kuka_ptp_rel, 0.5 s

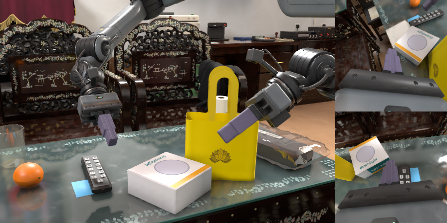R joints 55 59 -82 70 -30 37 -139, 570 -326 111, 34 75 -56, 91 -41 0, 0. L joints 0 -9 -20 105 -20 -56 152, 523 -60 167, 62 -53 -58, -78 -53 -35, 0. Torso joints 313. Base. Camera 1077 217 386, -77 -58 -28, -60 80 0

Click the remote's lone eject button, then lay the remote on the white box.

R: PTP_REL {A1 -3.87, A2 2.23, A3 0.75, A4 -5.50, A5 3.56, A6 4.21, A7 -0.08}
R: GRIP(46.1)
L: PTP_REL {A1 0.02, A2 0.00, A3 0.14, A4 0.02, A5 -0.17, A6 -0.03, A7 0.04}
L: GRIP(0.4)
